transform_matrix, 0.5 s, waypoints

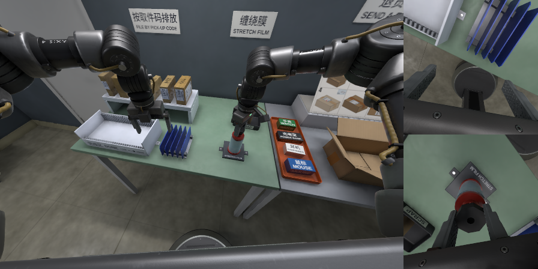R 540 -193 160, 0 0 -100, -69 72 0, 40. L 513 168 212, 0 0 -100, 0 -100 0, 110. Base. Camera 129 -4 597, 67 -3 -74, -5 -100 0
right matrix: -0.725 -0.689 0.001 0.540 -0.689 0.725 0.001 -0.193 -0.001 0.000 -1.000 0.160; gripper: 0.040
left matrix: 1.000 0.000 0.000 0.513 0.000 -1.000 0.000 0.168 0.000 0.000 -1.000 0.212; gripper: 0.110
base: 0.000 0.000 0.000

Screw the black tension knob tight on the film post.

right matrix: -0.774 -0.633 0.000 0.540 -0.633 0.774 0.001 -0.194 -0.001 0.001 -1.000 0.161; gripper: 0.058
